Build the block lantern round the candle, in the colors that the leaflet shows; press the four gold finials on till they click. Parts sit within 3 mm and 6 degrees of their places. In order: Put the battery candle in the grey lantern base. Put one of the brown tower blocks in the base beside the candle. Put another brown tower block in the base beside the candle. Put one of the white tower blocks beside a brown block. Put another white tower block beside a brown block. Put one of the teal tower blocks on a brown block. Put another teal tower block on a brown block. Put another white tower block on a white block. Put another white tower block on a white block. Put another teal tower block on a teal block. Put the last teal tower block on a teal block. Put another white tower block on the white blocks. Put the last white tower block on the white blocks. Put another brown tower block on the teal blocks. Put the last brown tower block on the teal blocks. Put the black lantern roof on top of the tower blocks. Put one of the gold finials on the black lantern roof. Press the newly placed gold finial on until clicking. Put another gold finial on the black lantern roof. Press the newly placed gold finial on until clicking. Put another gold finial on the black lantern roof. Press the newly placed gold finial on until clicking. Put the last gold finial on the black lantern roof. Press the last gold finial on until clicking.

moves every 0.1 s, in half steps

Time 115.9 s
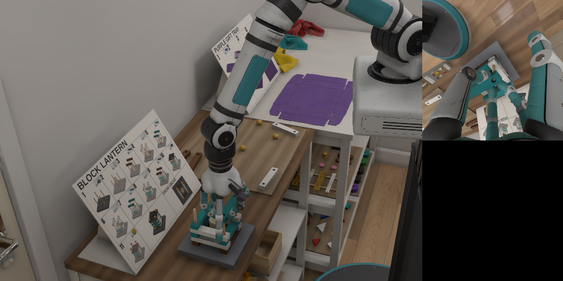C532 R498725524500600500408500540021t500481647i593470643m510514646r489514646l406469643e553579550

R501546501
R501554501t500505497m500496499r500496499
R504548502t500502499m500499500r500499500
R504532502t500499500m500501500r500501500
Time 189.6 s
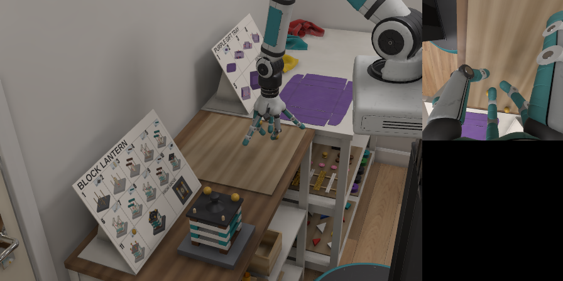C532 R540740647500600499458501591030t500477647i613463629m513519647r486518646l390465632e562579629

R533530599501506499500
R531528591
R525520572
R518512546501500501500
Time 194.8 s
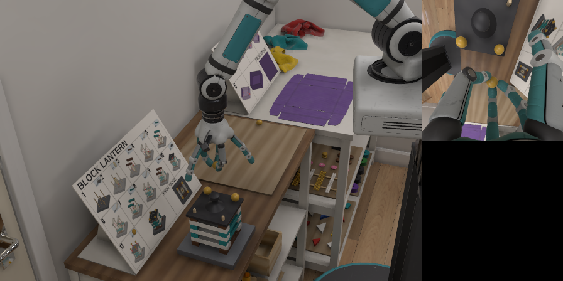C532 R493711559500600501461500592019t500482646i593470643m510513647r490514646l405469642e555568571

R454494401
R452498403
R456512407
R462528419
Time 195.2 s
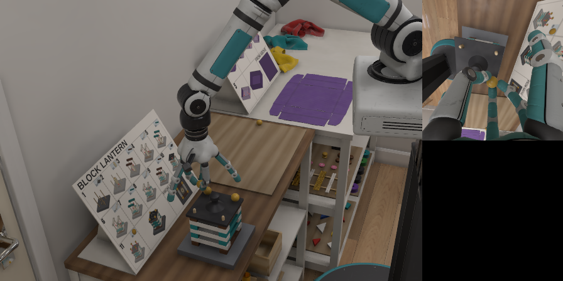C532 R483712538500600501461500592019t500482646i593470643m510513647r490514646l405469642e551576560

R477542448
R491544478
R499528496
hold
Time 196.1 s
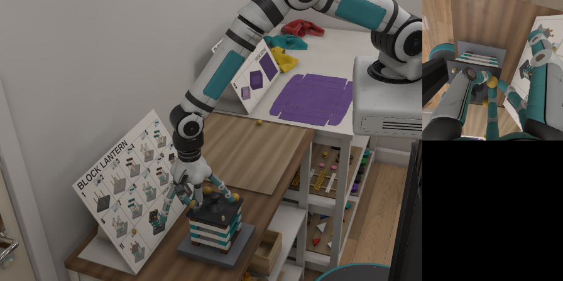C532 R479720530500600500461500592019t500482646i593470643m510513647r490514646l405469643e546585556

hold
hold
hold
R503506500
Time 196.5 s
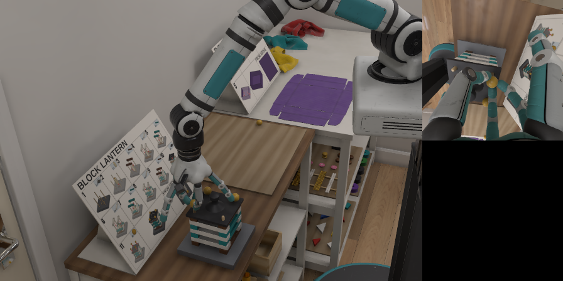C532 R479720531500600500461500592019t500482646i593470643m510513647r490514646l405469643e546584556

R503514500t500503498m499497498r502498498
R503518500t500501499m500499499r501499499
R501514501t500499500m500501500r500501500
R501508501m500501500r499501500
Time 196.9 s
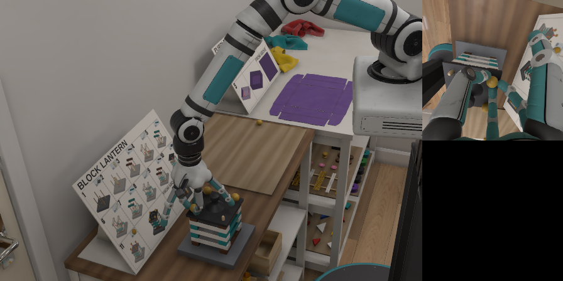C532 R479724531500600500461500592020t500481646i593470643m511514647r489515646l405469643e545587555

Rt500499500m500501500
Rt500499500m501501500r499501500
hold
R504496502
R504484502i508497495m501502500l493498495
R504472502t500501500i519494487m499499500r501499500l482494487
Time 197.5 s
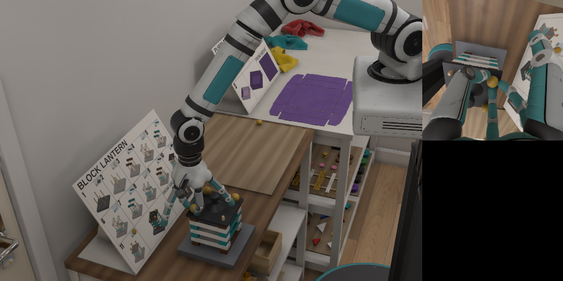C532 R479723531500600500461500592023t500480646i595469642m512515647r488516646l404469642e545586556

R503470503t500504500i518494487m497496500r503496500
R503476503m497496500
R503486503t500504500m497496500r503496500
Rt500504501m496496500r503496500
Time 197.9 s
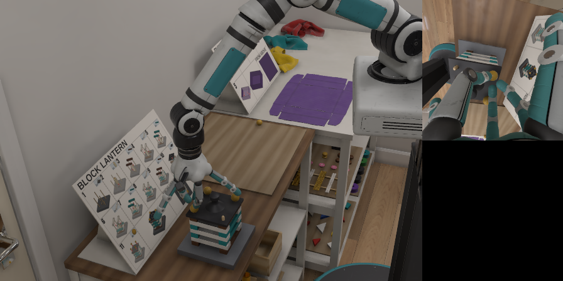C532 R479718531500600500461500592015t500484646i612463630m509512647r491513647l388463630e547583556

Rt500504500m497496500r503496500
Rt500505500m496495500r503496500
Rt500505500m496495500r503495500
R503500500t500505500m495494501r504495499
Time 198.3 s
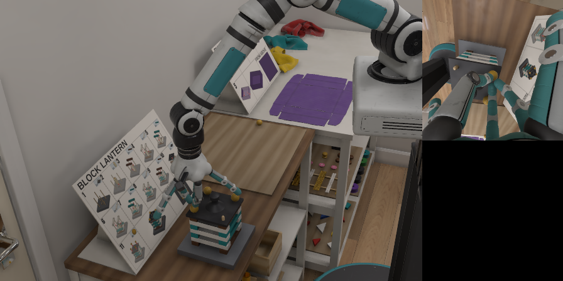C532 R479718531500600500461500592005t500489647i612463629m506508648r493509647l388463629e547583556

R503502500t500505500r505494502
R501504501t500504500m496496500
R503508503t500506496i499501501m493492496r506494494l501501501
R504516502t500509494i497501503m490489494r509490491l504501504
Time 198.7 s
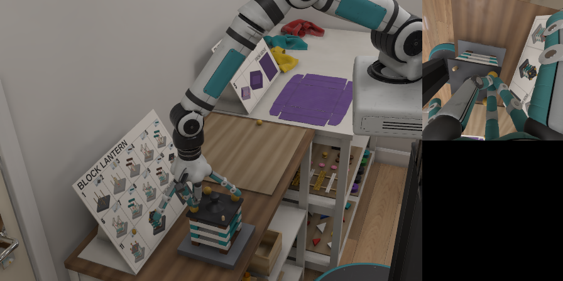C532 R479719531500600500461500592000t500493647i612463629m506504650r493505651l388463629e547584556

R504522502t500504497i495502504m493494496r506496494l505502505
R506528500t500505497i495501504m493493496r507496495l506502505
R507536502i496501504
R507542502
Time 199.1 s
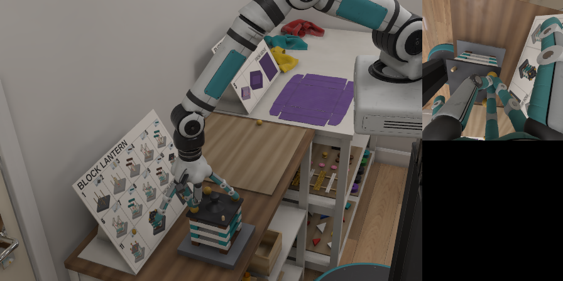C532 R479720531499600500461500592000t500494646i608465633m505504650r493505649l394466635e546585556

R507544502i497501502l501500501
Ri500501500
hold
Ri500500499
R507540502
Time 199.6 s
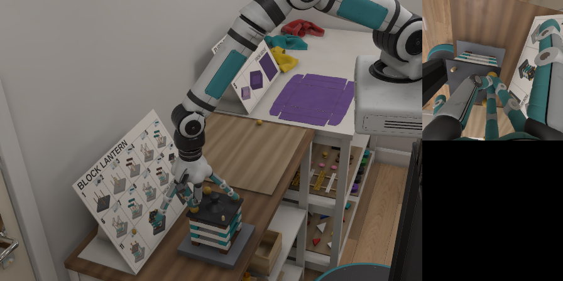C532 R479720531498600500461500592000t500494646i606466635m505504650r493505649l395466636e546585556

R507516502
R507486505
R509450513i501500500
R516422529m493494496
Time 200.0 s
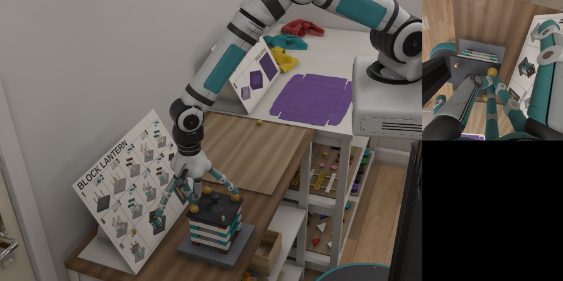C532 R480714532500600500461500592000t500493646i606466634m506504650r493505648l395466636e548581557

R525436564t500500499i502499499m496498498r504500497l498500498
R534472594t500491500i504498497m502507498r497508499l495499495
R534500606t500485501i506498495m507514499r492515501l493498494
R534512606t500486500m508515498r493514500
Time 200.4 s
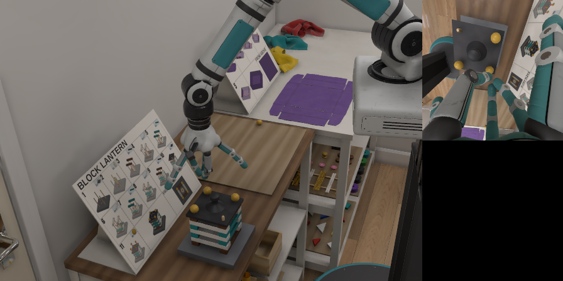C532 R486709551500600500461500592014t500483647i611464631m507509648r489513648l390464631e553571566

R537518607501498499500m510515500r496508499
R539520605m505507499l499499499
R539518605
R536520605
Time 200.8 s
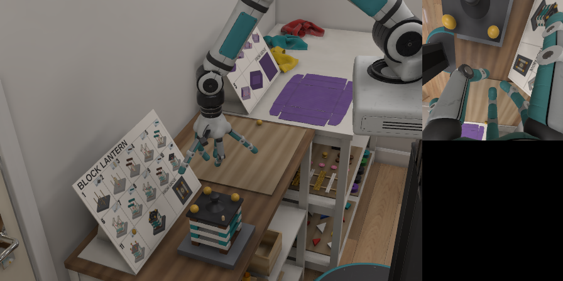C532 R494713574500600500460500592030t500477646i612464630m514519647r487518646l388463629e554568577

R536522605m500500499
R536524605
R536526605
R537526604
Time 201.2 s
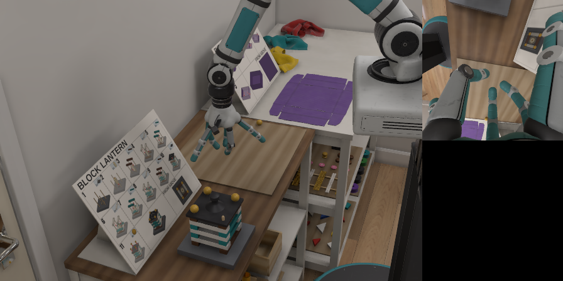C532 R501719596500600500460500592030t500477646i612464630m514519647r487518646l388463629e554569589

R537526604
R537526604
R536528605
R536528605
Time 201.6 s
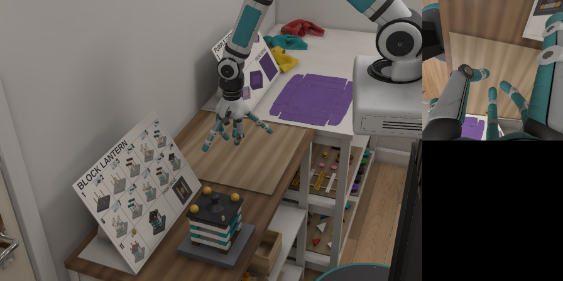C532 R509725618500600500460500592030t500477646i612464630m514519647r487518646l388463629e554572602

R535526604
R535526604
R536526602
R536526602
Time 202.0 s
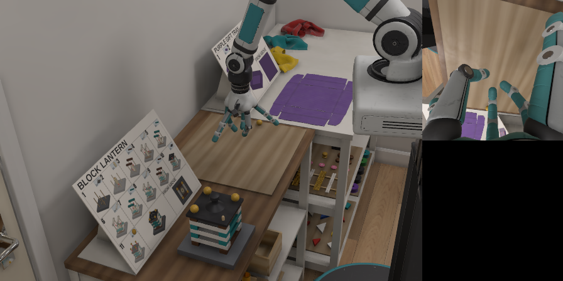C532 R516731640500600500460500592030t500477646i612464630m514519647r487518646l388463629e555577616

R536526602
R537528604
R536528602
R536526602
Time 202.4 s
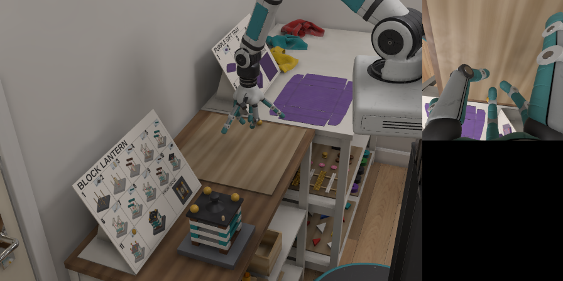C532 R523737663500600500460500592030t500477646i612464630m514519647r487518646l388463629e559583630

R535526604
R536526602
R535526601
R533526597
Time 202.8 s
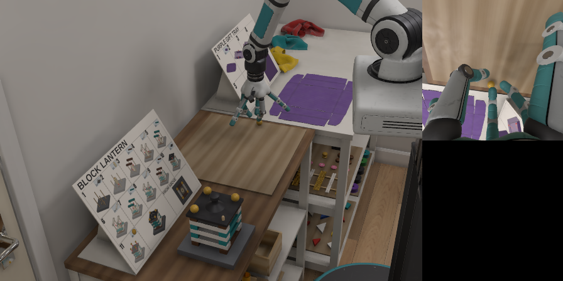C532 R530743685500600500460500592030t500477646i612464630m514519647r487518646l388463629e565592643

R527520578
R520514555
R511506527
hold
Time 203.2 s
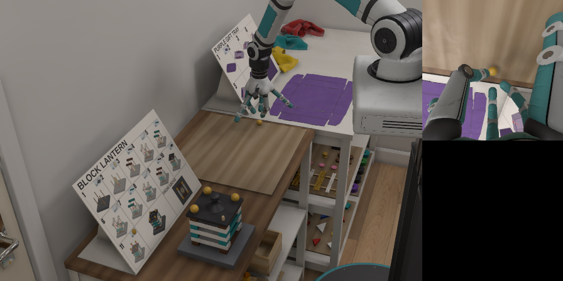C532 R534746695500600500460500592030t500477646i612464630m514519647r487518646l388463629e568599649

hold
R500496497
hold
R501498499
R500500497
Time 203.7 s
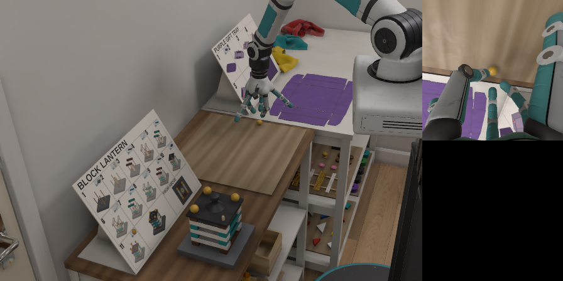C532 R534746695500600500460500592030t500477646i612464630m514519647r487518646l388463629e568599649

R500500494
hold
hold
hold
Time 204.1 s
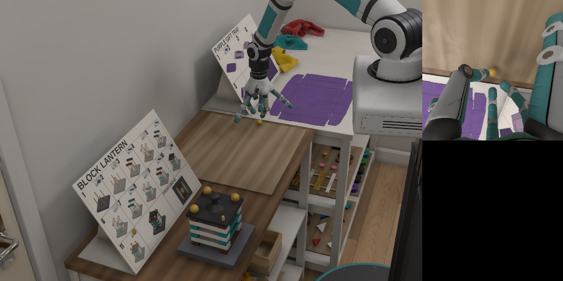C532 R534746694500600500460500592030t500477646i612464630m514519647r487518646l388463629e568599649

R501518499
R501538499t500501500m499499500r501499500
R501546499t500504500m497496500r502497500
R501540499
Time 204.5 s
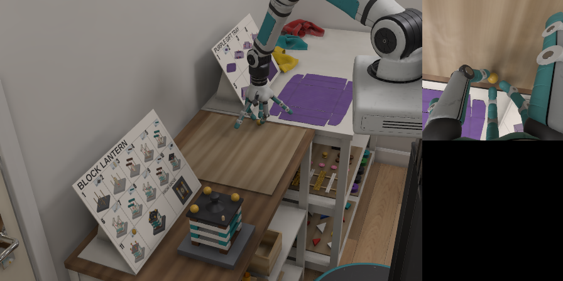C532 R534754695500600500460500592026t500479646i612464630m512517647r488517646l388463629e567604651

R501522499t500504500m497496500r503496500
R501506499t500504500m497496500r503496500
Rt500504500m497496500
Rt500501499m499499499r500499499
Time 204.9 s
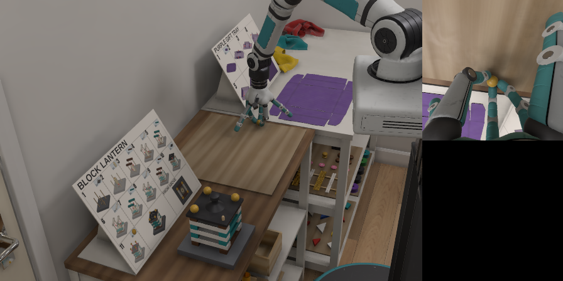C532 R534756695500600500460500592019t500482647i612464630m510514648r490514647l388463629e566607651

R503494497t500503497i498501502m497497497r502497497l502501502
R503476497t500504497i494502505l506502505
R501450499t500504499m498497499r502498499
R500420494i494502505l506502505
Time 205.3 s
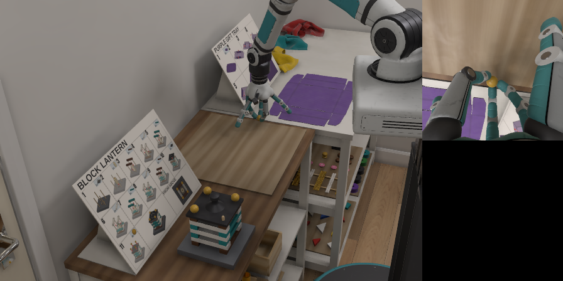C532 R534749695500600500460500592019t500482646i607465634m510514647r490514646l393465634e567603650

R499398487t500503499i494502505l506502505
R496392471t500503498i494502504m498497498r502497499l506502505
R491402449t500504498i495502504m498496497r503497498l505502504
R484426423t500505498i495501503m497495497r503496498
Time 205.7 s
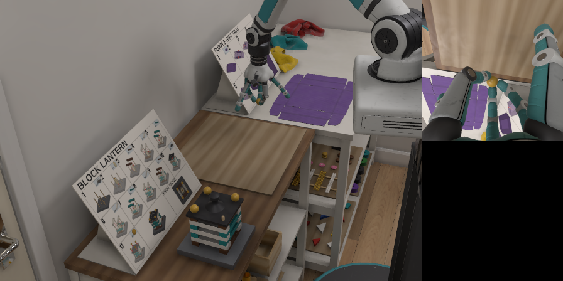C532 R532728687500600501461499592018t500482646i601467639m510513646r490514646l399467639e570584642

R481448404i494502503l503501502
R481468393i496501502m497496498
R480480389t500504498i497501501m498497499r502497499
R479486387i501500500
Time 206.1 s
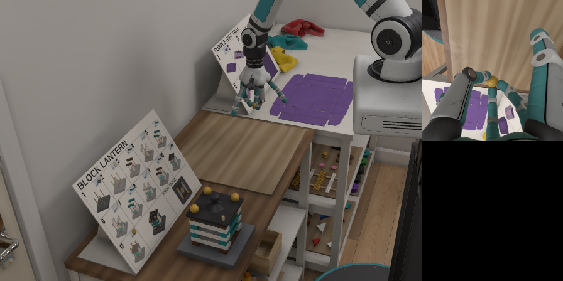C532 R528722664500600501461499592018t500482646i596469641m510513647r490514647l401468640e568573630

R480486389i502499499
R480486389m497497498
R480488389t500505498i500499500m497496498r503496498
R479488390t500505497i498501501m497496497r503496497l501501500
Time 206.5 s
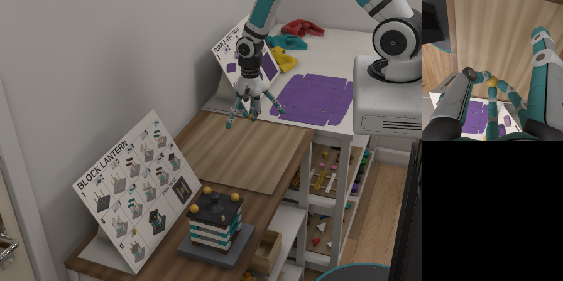C532 R523720640500600501461499592018t500482646i598468640m510513647r490514647l401468640e564567617

R479486390i497501502l502501501
R480486389l503501501
R480486389i497501502l504501502
R480486389
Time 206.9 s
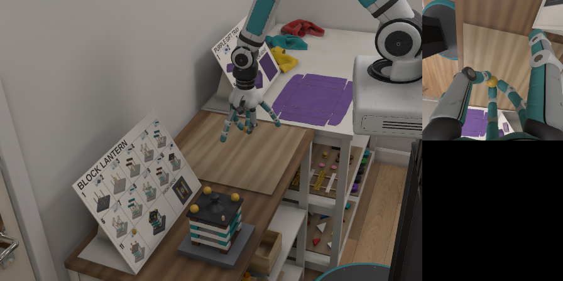C532 R518717616500600501461499592018t500482646i595469643m510513646r490514646l405469642e562564603

R479486390
R480486391
R480486391
R479486390
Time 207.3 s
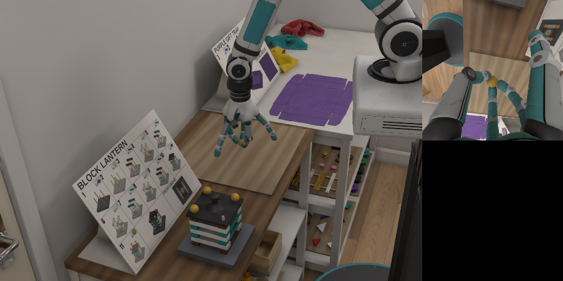C532 R513714592500600501461499592018t500482646i594469643m510513646r490514646l406469642e561562589

R479488390
R480488391
R480488391
R480490391
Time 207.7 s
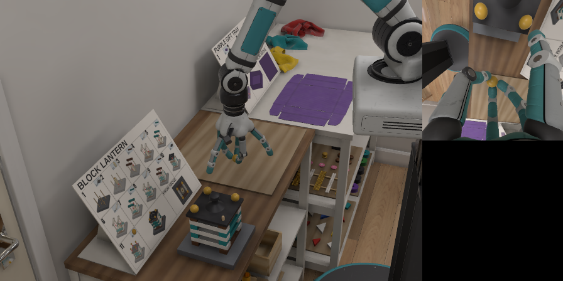C532 R508712568500600501461499592018t500482646i594469643m510513646r490514646l406469642e561562577

R480490391
R480492391
R480492391
R480492391
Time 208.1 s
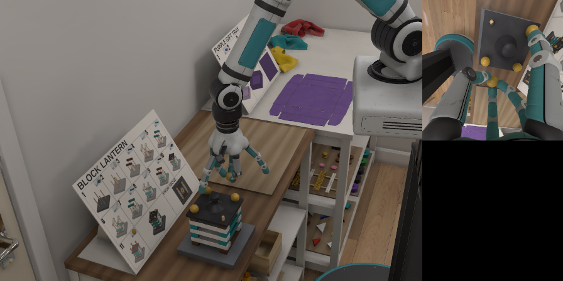C532 R503711545500600501461499592018t500482646i594469643m510513646r490514646l406469642e560565565

R480496391
R481512396
R483528407
R490542441
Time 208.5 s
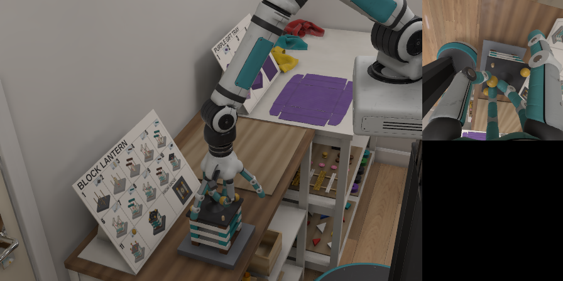C532 R499715523501600501460499592018t500482646i594469643m510513646r490514646l406469642e557572553

R497544476
R502528496
hold
hold
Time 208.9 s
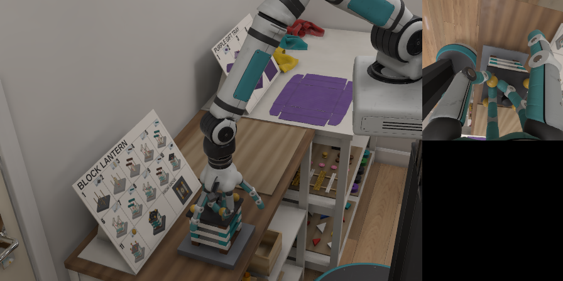C532 R499720522500600500460500592018t500482646i594469643m510513646r490514646l406469642e555577550

hold
hold
hold
R501498504
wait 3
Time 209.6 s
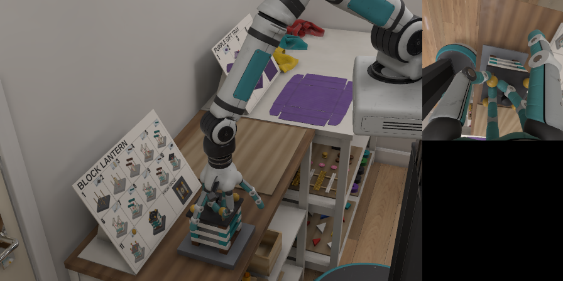C532 R498720522500600500460500592018t500482646i594469643m510513646r490514646l406469642e554577550

R503504503
R501512504t500504499m498497499r502497499
R501516504t500501500m499499500r501499500
R503514503t500499500m500501500r500501500
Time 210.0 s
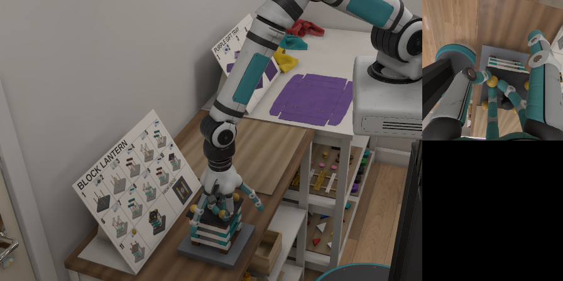C532 R498723522500600500460500592019t500482647i594469643m510514647r490514647l406469642e553578550

R503508500
Rt500499499m501501499r499501499
hold
Rt500499500
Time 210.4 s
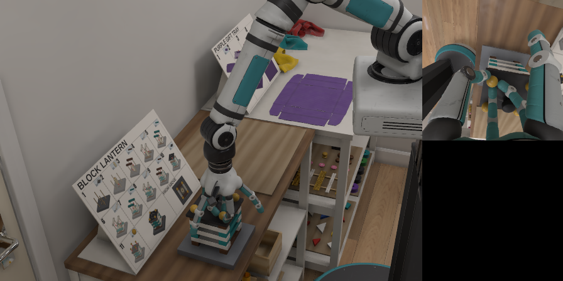C532 R498724522500600500460500592022t500480646i594469643m511515646r489515646l406469642e553579550

hold
R503496503i507498496m501502500r499501500l493498496
R503486503i513496491l489496493
R503474503t500501501i518494486m499500501r500500501l482494487
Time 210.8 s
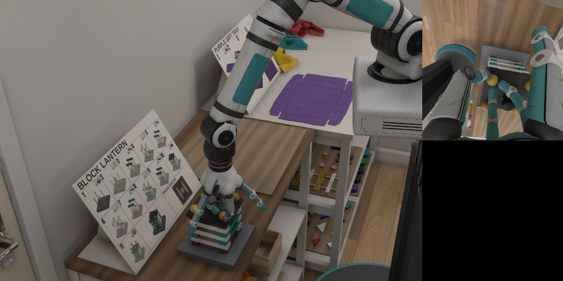C532 R498722522500600500460500592024t500480646i602467638m512516646r488516646l398467638e553578550

R501472501t500504501m498497501r502497501
R503476500t500505500
R504486502t500506500m497495500r503496500
Rt500506500m496495500r504495500
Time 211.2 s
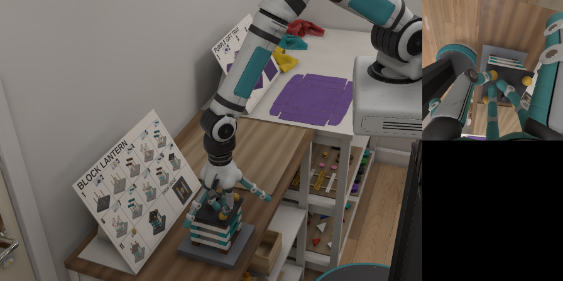C532 R499718522500600500460500592014t500486647i612463629m509512647r491513647l387463629e555575551

Rt500505500i501500500m496495500r504495500
R501498501t500506499m496495499r504495499
R501500501t500506499m496494499r504495499
Rt500505500m495494501r505494501
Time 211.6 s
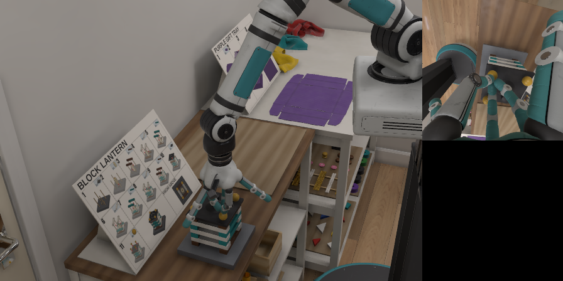C532 R498719522500600500460500592002t500493646i613463629m507507648r493508647l387463629e555576551

R501502501t500504500m495495501r505495502
R501502501t500503498i499500501m495496497r505496497
R504508502t500511494i497501502m490489493r509490491l502501502
R504514502t500513492i493502506m489488492r510489490l507502506
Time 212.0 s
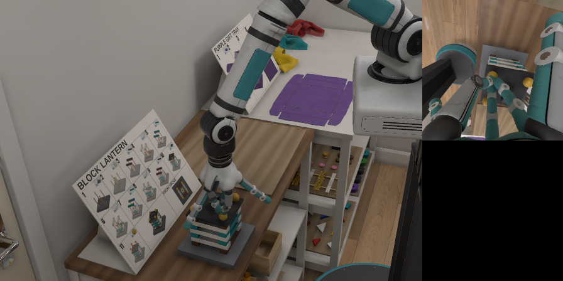C532 R498720522500600500460500592000t500495646i611464631m506505650r494505649l388463630e554576551

R504520502t500505498m493494497r506495496
R506528503t500505497i494502505m493493496l506502505
R506536503i494502505r507494496l504502503
R506542503i497501502
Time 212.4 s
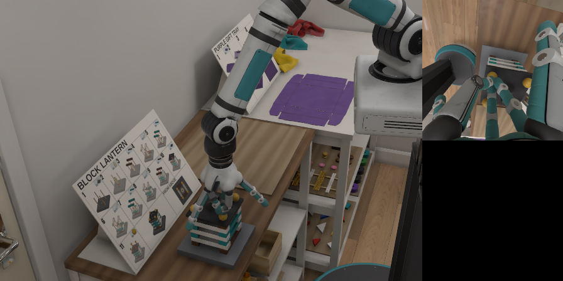C532 R498720522499600500460500592000t500495646i604466637m506505650r493506649l395466636e554577550

R506544503
hold
Ri502499498l499499499
hold
R506538503
R506514503
